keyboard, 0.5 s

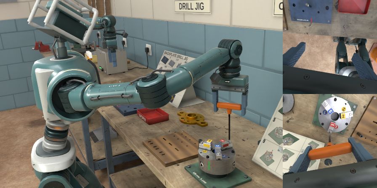R 272 389 967, 1 100 0, -84 1 54, 83. L -173 316 1558, 0 100 0, 25 0 -97, 110. Base. Camera 628, -2 31 95, 100 7 0

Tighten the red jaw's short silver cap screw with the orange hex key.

R> k1 q63 x10
